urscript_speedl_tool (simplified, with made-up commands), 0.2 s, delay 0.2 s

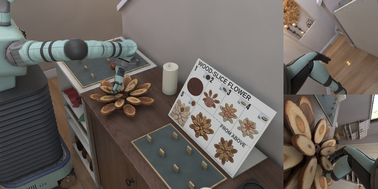R -144 916 1201, -46 88 7, -2 7 -100, 25, tips 12 19 104, 18 57 105, 3 57 105. L -842 1008 1884, 0 100 0, -86 0 -51, 81, tips 13 10 103, 18 -89 104, 3 -90 105. Base. Camera 1816, -1 62 78, 100 1 0

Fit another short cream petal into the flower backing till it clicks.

right: speedl(in_tool([-0.001, 0.003, 0.006, -0.06, 0.02, -0.02]), a=5)
right: rq_move(221)
right: set_thumb([0.000, 0.000, 0.000])
right: set_index([0.000, 0.000, 0.000])
right: set_middle([0.000, 0.000, 0.000])
left: speedl(in_tool([0.000, 0.000, 0.000, 0.00, 0.00, 0.00]), a=5)
left: rq_move(0)
left: set_thumb([0.000, 0.000, 0.000])
left: set_index([0.000, 0.000, 0.000])
left: set_middle([0.000, 0.000, 0.000])
set_base([0.000, 0.000, 0.00])
